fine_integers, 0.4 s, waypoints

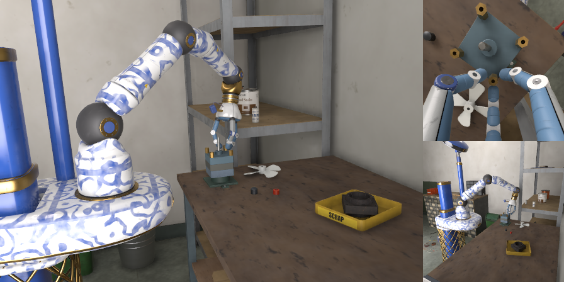R 460 285 120, -20 -21 -96, -12 98 -19, 22, tips 0 -19 146, 16 9 147, -17 10 146. Base. Camera 117 -959 420, 22 95 -21, 97 -24 -5
46005,28472,12024,1444,-29054,2945,2230,0,-1932,14638,1647,929,14670,-1667,956,14650,0,0,0

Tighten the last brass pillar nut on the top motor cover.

45979,28402,11979,14267,-24635,1184,2207,0,-1997,14640,1660,929,14666,-1637,939,14636,-3,-1,0
